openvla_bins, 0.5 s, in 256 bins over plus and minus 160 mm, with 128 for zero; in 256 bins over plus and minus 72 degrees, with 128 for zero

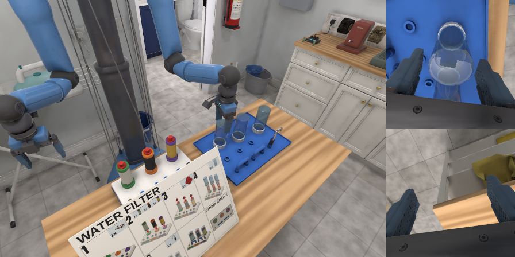R -514 105 710, -2 72 70, 88 -32 35, 94. L 125 -21 862, -1 72 69, -31 -66 69, 72. Base. Camera 727, 2 -72 -70

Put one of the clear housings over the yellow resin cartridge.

128 128 128 128 128 128 255 127 157 157 129 128 128 141 128 128 128
